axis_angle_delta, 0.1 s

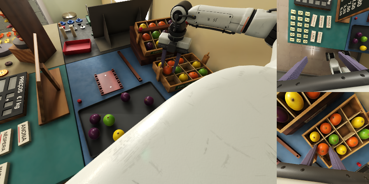R 397 -501 72, 0 0 -100, -92 -39 0, 50. L 364 249 279, 0 0 -100, 0 -100 0, 128. Base. Head -42 52. Camera 126 -50 515, 46 -41 -79, -67 -74 0

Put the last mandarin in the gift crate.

right position: 0.0 0.0 -0.9; rotation: 0.42 -0.78 -0.47 0.1; gripper: 4.8
left position: 0.0 0.0 0.0
head: 0.1 0.0
